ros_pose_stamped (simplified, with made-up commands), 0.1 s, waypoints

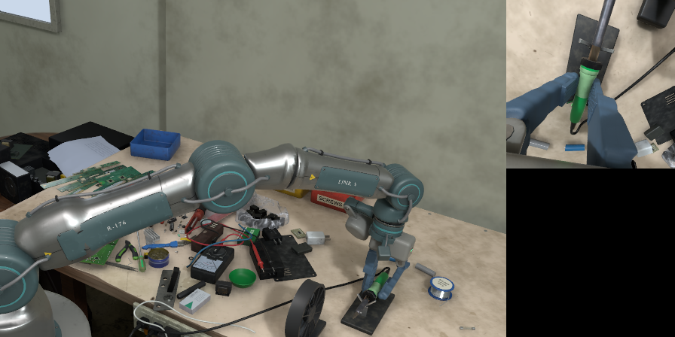R 762 12 778, -11 -3 -99, -69 72 6, 21. Camera 187 -929 1590, 26 85 -45, 96 -27 6
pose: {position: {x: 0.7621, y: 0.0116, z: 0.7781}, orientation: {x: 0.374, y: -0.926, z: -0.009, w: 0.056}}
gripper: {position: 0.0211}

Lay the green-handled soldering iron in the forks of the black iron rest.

pose: {position: {x: 0.7620, y: 0.0120, z: 0.7786}, orientation: {x: 0.373, y: -0.926, z: -0.008, w: 0.055}}
gripper: {position: 0.0322}
